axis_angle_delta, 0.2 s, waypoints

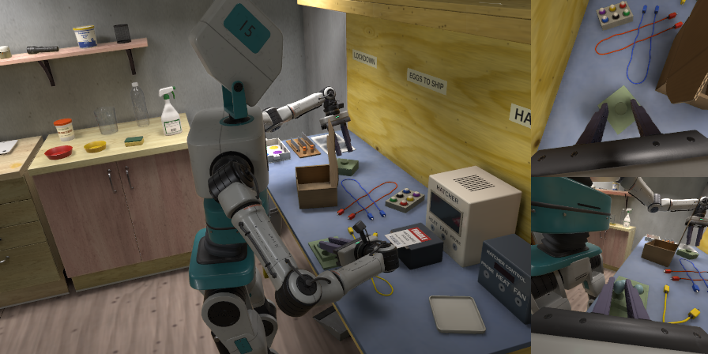R 308 -78 61, -46 82 -32, 87 49 0, 25. L 489 563 93, 21 -37 -91, -87 -49 0, 52. Base. Camera 141 -1241 859, 0 90 -43, 99 -4 -9

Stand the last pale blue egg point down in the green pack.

right position: -0.1 0.0 -2.3; rotation: -0.39 -0.85 0.35 0.1; gripper: 3.2
left rotation: -0.51 -0.45 0.74 0.5
base: 0.0 0.0 0.0
